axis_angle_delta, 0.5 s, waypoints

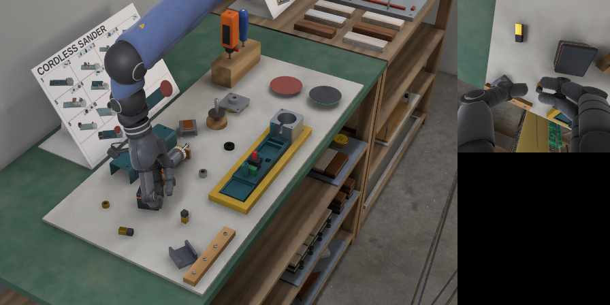R 816 78 87, -26 13 -96, 6 -99 -15, 19, tips 0 -22 158, 15 20 160, -15 19 160. Base. Camera 438 1167 1158, 15 -76 -63, -98 -19 0

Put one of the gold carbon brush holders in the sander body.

position: 3.6 3.3 0.0; rotation: -0.26 -0.89 0.38 33.4; gripper: 1.9; thumb: 0.0 0.0 0.0; index: 0.0 0.0 0.0; middle: 0.0 -0.1 0.0
base: 0.0 0.0 0.0
